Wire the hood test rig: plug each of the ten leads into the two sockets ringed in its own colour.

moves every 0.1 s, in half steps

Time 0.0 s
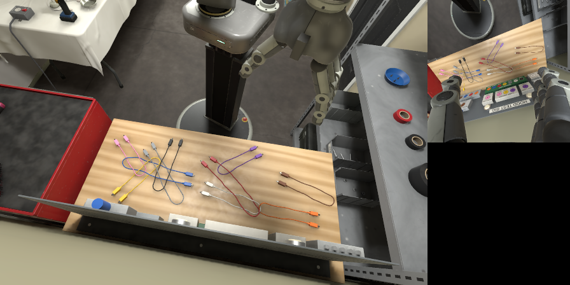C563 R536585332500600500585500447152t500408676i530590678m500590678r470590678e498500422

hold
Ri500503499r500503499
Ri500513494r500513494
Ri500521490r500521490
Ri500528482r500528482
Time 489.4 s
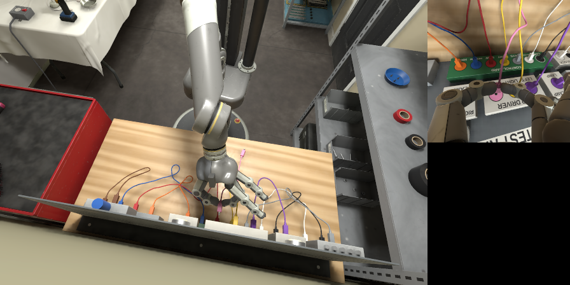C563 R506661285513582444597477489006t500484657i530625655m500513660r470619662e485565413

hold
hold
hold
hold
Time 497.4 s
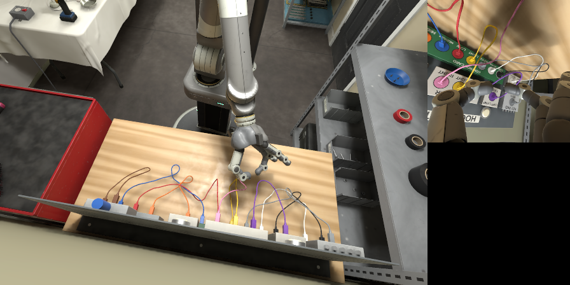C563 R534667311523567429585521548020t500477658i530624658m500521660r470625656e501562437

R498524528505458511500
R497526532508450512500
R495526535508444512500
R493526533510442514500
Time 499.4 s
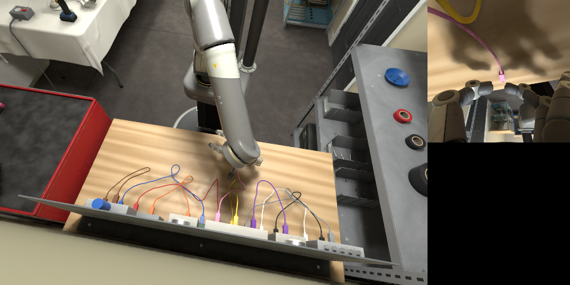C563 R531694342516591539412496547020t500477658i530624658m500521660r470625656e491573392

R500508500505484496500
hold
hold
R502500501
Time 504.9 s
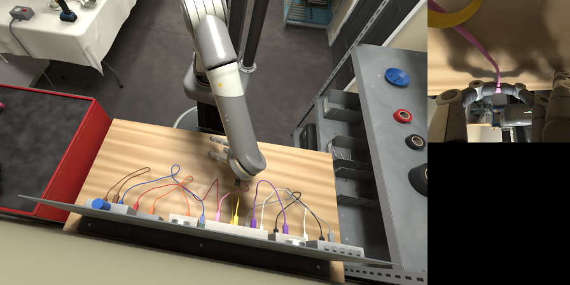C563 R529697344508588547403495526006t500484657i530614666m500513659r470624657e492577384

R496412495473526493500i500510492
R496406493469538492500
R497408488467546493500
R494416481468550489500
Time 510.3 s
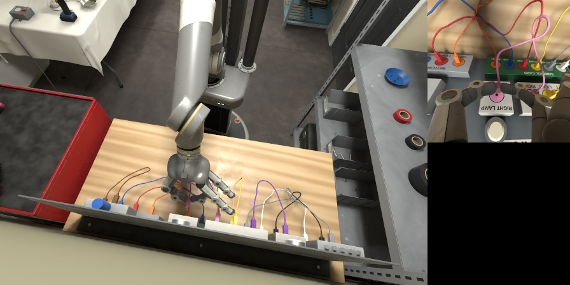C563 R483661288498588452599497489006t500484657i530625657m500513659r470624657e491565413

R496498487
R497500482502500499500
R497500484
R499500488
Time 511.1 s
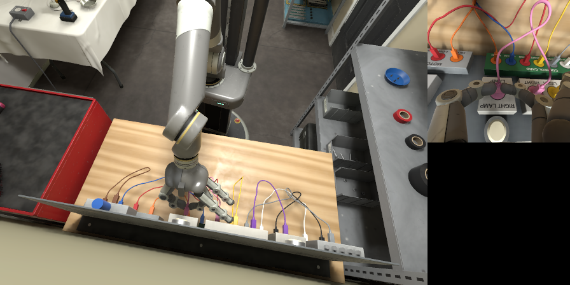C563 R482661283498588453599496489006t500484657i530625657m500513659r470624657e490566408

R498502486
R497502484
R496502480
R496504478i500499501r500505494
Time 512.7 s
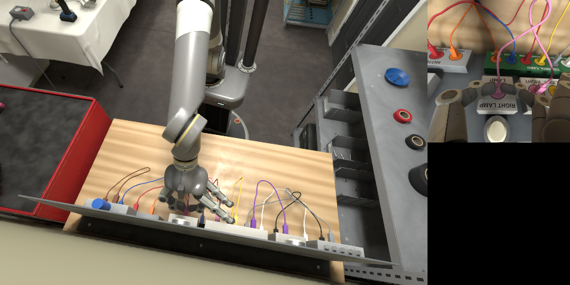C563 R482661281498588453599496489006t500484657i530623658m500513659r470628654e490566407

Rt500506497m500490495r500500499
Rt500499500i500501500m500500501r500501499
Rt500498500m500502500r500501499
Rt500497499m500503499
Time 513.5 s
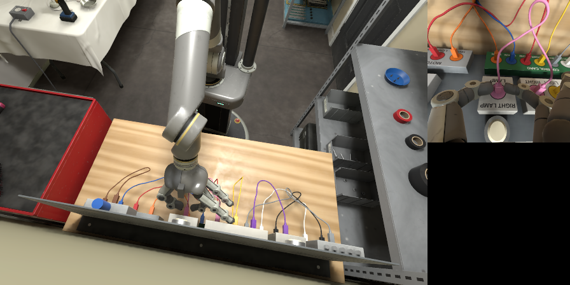C563 R482661282498588453599496489019t500477657i530624657m500520659r470627655e490566407

hold
hold
Rr500499501
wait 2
R503484518t500492500m500508500
R511464537t500490500m500510500
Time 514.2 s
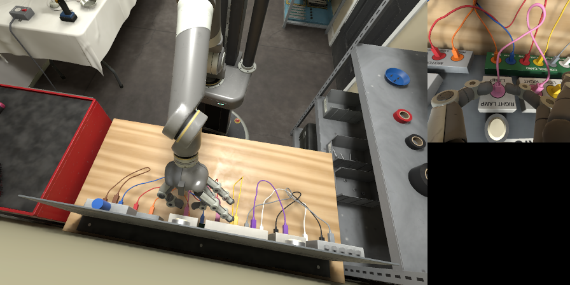C563 R482659284498588453599496489025t500475658i530624657m500524660r470625657e490566409

R523442550499502498500
R533430555501506498500
R545424547501508498500
R555422540501510496500
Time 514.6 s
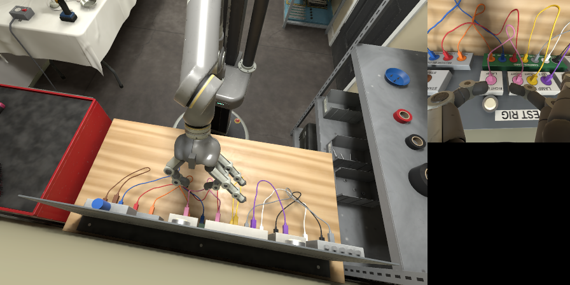C563 R490643295497588452599495485039t500468657i530624657m500530660r470625657e494562423

R561424537499508496500
R561426539499508496500
R560426543499506496500
R558430542501504496500
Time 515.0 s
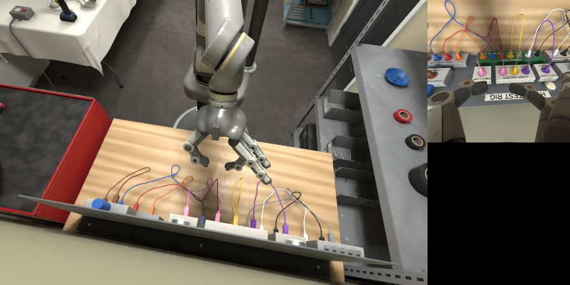C563 R504627304497587451597492479040t500467658i530624657m500530660r470625657e497562435

R548444536501504496500
R536458525
R518478513499502498500
hold
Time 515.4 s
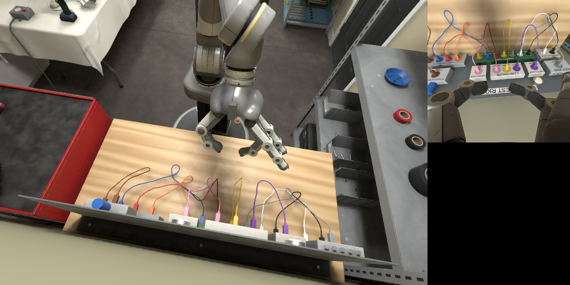C563 R510619309498587450597490477040t500467658i530624657m500530660r470625657e498562441

hold
hold
hold
R500500500
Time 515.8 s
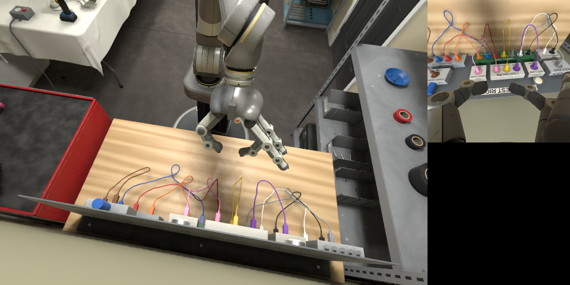C563 R510619309498587451597489477040t500467658i530624657m500530660r470625657e498562441

hold
hold
hold
hold
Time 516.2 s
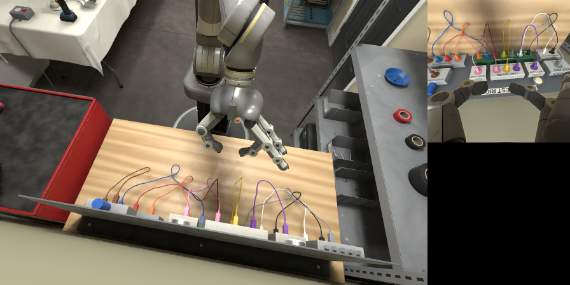C563 R510619309498587451597489477040t500467658i530624657m500530660r470625657e498562441

done
